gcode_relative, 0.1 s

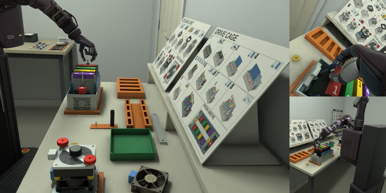R 467 62 174, 4 -2 -100, 94 34 3, 22, tips 13 22 104, 20 56 105, 5 57 105, -8 34 55, -18 33 50. Base. Camera 994 -1005 458, -20 91 -37, 97 24 6

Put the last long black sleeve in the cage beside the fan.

G91 G1 X2.0 Y-9.7 Z5.6 A0.1 B-0.1 C-0.7 S22.4
